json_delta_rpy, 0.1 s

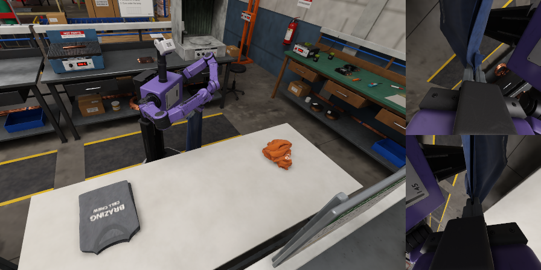R 335 -96 1068, -43 0 -90, 90 1 -43, 4. L 326 120 1040, -42 -1 -91, -91 -1 42, 8. Base. Camera 821 -1126 1909, -26 70 -67, 91 40 7

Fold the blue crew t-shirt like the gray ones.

{"right": {"grip": 0.00}, "base": {"forward": 1.6, "left": 0.0, "turn_left": -3.6}}
